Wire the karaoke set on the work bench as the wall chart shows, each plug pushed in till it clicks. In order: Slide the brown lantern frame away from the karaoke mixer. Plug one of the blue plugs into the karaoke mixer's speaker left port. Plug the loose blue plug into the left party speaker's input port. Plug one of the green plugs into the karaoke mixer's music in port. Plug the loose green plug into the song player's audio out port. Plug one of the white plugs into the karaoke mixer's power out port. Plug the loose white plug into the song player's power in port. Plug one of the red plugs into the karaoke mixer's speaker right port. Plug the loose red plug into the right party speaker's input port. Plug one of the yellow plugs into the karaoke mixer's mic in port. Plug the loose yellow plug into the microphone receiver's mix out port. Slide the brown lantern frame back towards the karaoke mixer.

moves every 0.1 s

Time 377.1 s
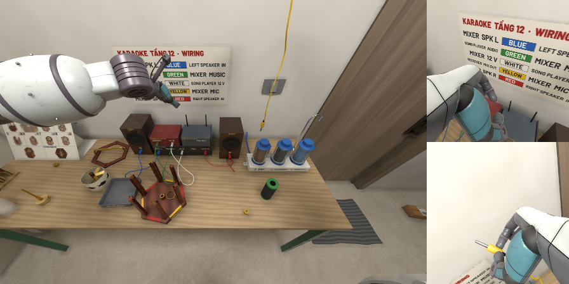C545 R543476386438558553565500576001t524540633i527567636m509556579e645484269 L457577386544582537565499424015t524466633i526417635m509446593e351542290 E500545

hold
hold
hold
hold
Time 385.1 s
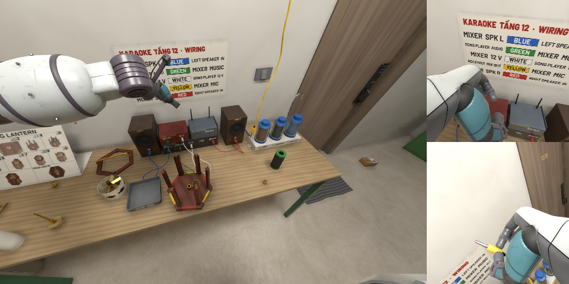C545 R543476386438558553565500576001t524540633i527567636m509556579e645484269 L457577386544582537565499424015t524466633i526417635m509446593e351542290 E500545

hold
hold
hold
hold
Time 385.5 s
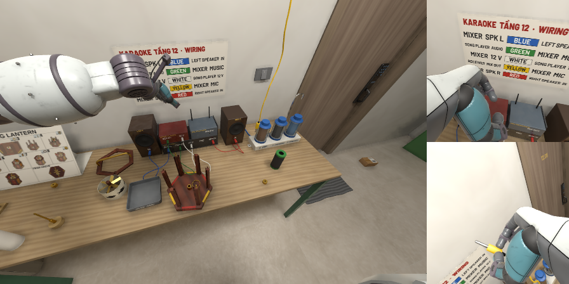C545 R543476386438558553565500576001t524540633i527567636m509556579e645484269 L457577386544582537565499424015t524466633i526417635m509446593e351542290 E500545

hold
hold
hold
hold
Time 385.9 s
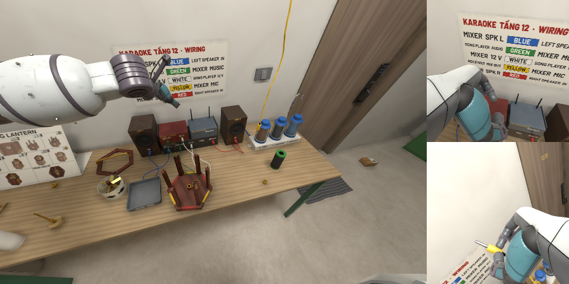C545 R543476386438558553565500576001t524540633i527567636m509556579e645484269 L457577386544582537565499424015t524466633i526417635m509446593e351542290 E500545

hold
hold
hold
hold
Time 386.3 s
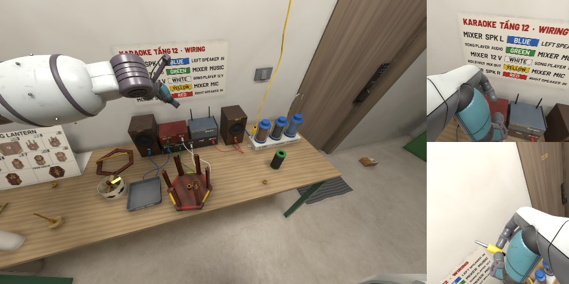C545 R543476386438558553565500576001t524540633i527567636m509556579e645484269 L457577386544582537565499424015t524466633i526417635m509446593e351542290 E500545

hold
hold
hold
hold
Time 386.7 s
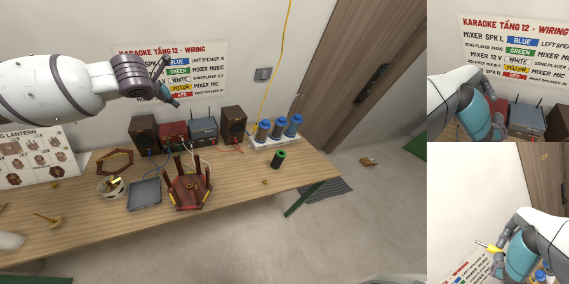C545 R543476386438558553565500576001t524540633i527567636m509556579e645484269 L457577386544582537565499424015t524466633i526417635m509446593e351542290 E500545

hold
hold
hold
hold
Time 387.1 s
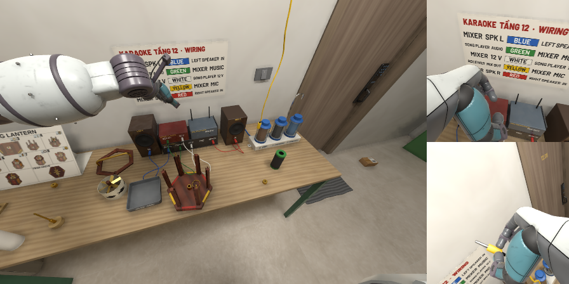C545 R543476386438558553565500576001t524540633i527567636m509556579e645484269 L457577386544582537565499424015t524466633i526417635m509446593e351542290 E500545

hold
hold
hold
hold
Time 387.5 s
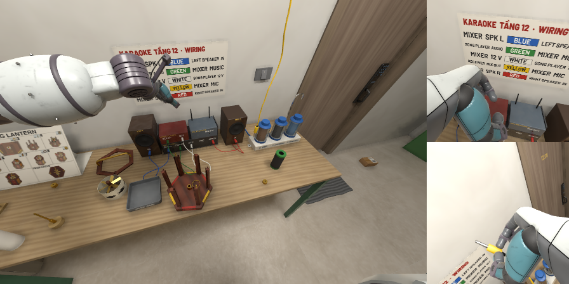C545 R543476386438558553565500576001t524540633i527567636m509556579e645484269 L457577386544582537565499424015t524466633i526417635m509446593e351542290 E500545

hold
R498511500499497499500 L496509499498500497500
R495524500499494498500 L491520497496500493500
R492541500498491497500e508517504 L485533495494499489500
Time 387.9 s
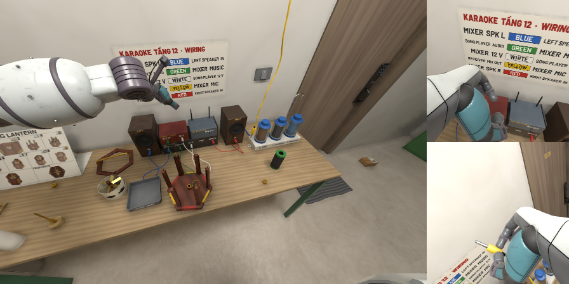C545 R542480386437559550562500579001t524540633i527567636m509556579e646486270 L456581386547581535565495424015t524467633i526417635m509446593e349544288 E500545

R489548500498489496500e509518503 L482538494493499486500
R488553499497487495500e509520505 L480542494492499485500
R488556499497486495500e508520506 L479544493491499485500
R489556499497486496500 L480543493492499485500
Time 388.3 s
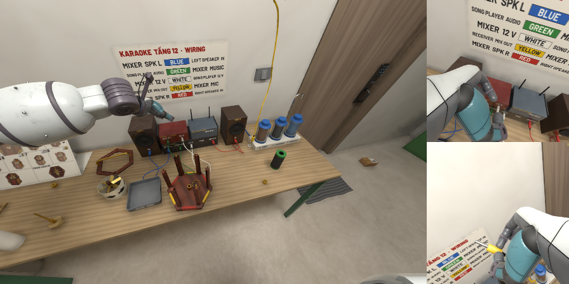C545 R538501385434565537548499588001t524540633i527567636m509556579e650493272 L449597383562574527563474427015t524466633i526417635m509446593e343550277 E500545

R489555499497487496500 L480543493492499485500e487510472
R490554500497489496500 L481543493492499485500e489508474
R491552500498490496500 L480543493492499485500e491507477
R494553500498493496500 L481546492491499484500
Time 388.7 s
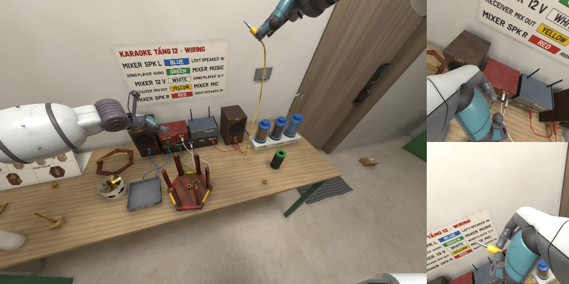C545 R533524385433570524533499594001t524540633i527567636m509556579e651501275 L442614380576562520556454432015t524467633i526417635m509446593e338555268 E500545

R496550500498495497500 L480545493491499484500
R498546500499496497500e502514506 L481543493492500485500
R500546500499497497500e502513505 L482542493492500486500
R506545503499496495500e502512504 L486534494494499489500
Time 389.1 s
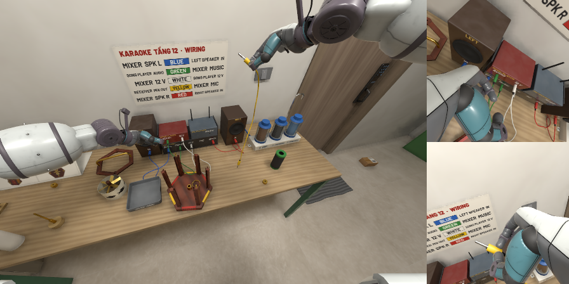C545 R532543384435574519527500596002t524540633i527567636m509556579e652507278 L435630377587547514545435438015t524467633i526417635m509446593e336558262 E500545

R514544507498494492500e503512503 L489524496496499492500
R525543512498492488500i504483487e502509502 L494514497497499496500
R532540516498490486500e501506502
R533537517498489485500 L501499501500500500500
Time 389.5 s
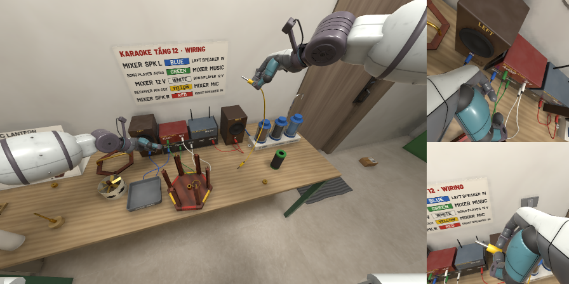C545 R541561389445583511517498599002t524540633i528567636m509556579e653511279 L432637376590541514540429442015t524467633i526417635m509446593e336560261 E500545

R530541517497489484500 L501500500
R519546517497490484500e490503518
R506549517497492484500e482498527
R489551515497496486500e474495535
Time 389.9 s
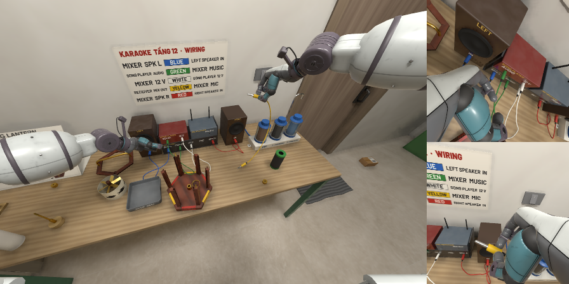C545 R550579395463593500503501600002t525540633i528567636m509556579e649512285 L432637376590541513541430442015t524467633i526417635m509446593e336560261 E500545

R476549513497499488500
R467545510498501490500
R463545508499503492500
R461544507499503492500e459504542
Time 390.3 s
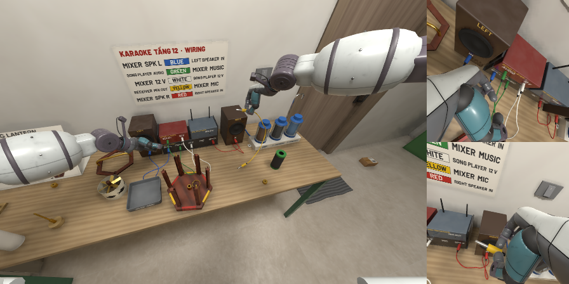C545 R540599399477597497503504600002t525540633i528567636m509556579e636512301 L432637376590541513541429442015t524466633i526417635m509446593e336560261 E500545

R460543507499503493500e456504541
R460543507498504493500e453507540
R460544507498505494500e452514539
R460543506498509494500e450516537
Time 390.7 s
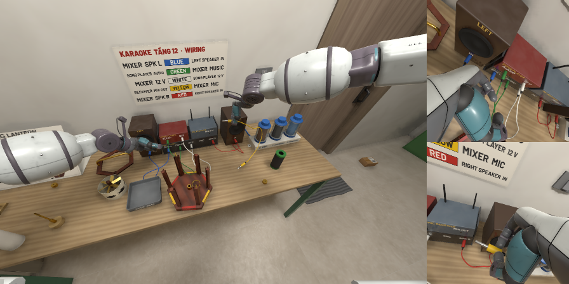C545 R524617402486599494508507599002t525540633i528567636m509556579e618516318 L432637376590541513541429442015t524466633i526417635m509446593e336560261 E500545

R462542504498512495500e449519534
R466538501498516497500e453520529
R471531500498519499500e458518523
R475527498498520500500e463518519
